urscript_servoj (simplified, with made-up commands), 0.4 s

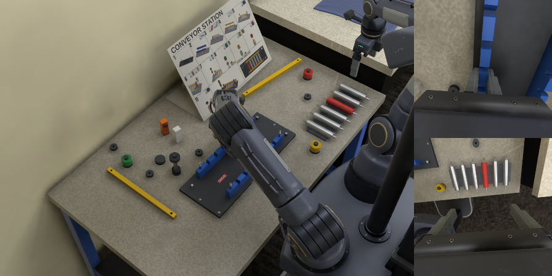R joints 29 -9 -2 110 -19 69 -25, 281 -419 267, 0 0 -100, 0 -100 0, 110. L joints -17 65 11 75 -37 54 -41, 526 -19 36, 0 0 -100, -100 -2 0, 16. Torso joints 529. Base. Camera -188 850 1447, 43 -47 -77, -76 -65 -3
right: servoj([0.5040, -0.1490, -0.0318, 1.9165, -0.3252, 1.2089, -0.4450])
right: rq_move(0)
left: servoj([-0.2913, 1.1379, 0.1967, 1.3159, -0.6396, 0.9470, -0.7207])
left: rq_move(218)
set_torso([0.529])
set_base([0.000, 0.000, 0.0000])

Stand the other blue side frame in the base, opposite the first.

right: servoj([0.5040, -0.1501, -0.0320, 1.9163, -0.3250, 1.2098, -0.4456])
left: servoj([-0.2909, 1.1405, 0.1958, 1.3154, -0.6405, 0.9456, -0.7203])
left: rq_move(177)
set_base([0.000, 0.000, -0.0006])
